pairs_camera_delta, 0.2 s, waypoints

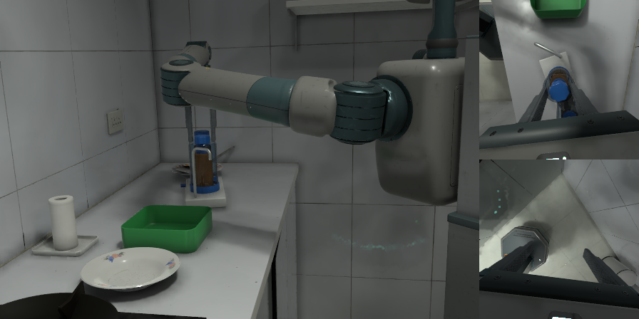R 587 -53 1582, 4 98 21, 84 -14 53, 128. L -118 -69 1550, 4 98 21, -100 2 8, 60. Base. Camera 459, -4 -98 -21

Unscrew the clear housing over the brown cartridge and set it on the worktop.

R: position x=+0 y=+0 z=+0 rotation rx=+0.1 ry=+0.0 rz=+0.0 | L: position x=+0 y=+0 z=+0 rotation rx=+1.3 ry=+37.2 rz=+7.9 | base forward=+0 left=+0 turn_left=+0.0
